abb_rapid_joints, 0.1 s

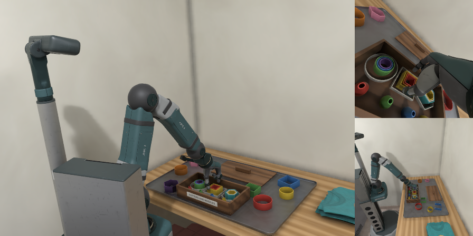R joints 20 10 135 -2 2, 487 -141 63, 3 1 -100, 93 -37 2, 36, tips 15 12 124, 15 81 125, 7 44 74. Torso joints 542. Camera -779 -575 780, 87 40 -29, 39 -92 -8
MoveAbsJ [20.3,9.5,134.6,-2.4,1.6], vmax, fine, tool0;
g_MoveTo 35.6;
Set_thumb [15.0,12.0,124.3];
Set_index [14.9,81.5,125.3];
Set_middle [6.5,43.7,73.7];
Set_torso [541.7];

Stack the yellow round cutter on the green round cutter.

MoveAbsJ [23.5,8.8,129.9,3.2,-0.8], vmax, fine, tool0;
Set_thumb [15.0,11.7,124.3];
Set_index [14.9,81.7,125.3];
Set_middle [6.5,43.7,74.0];
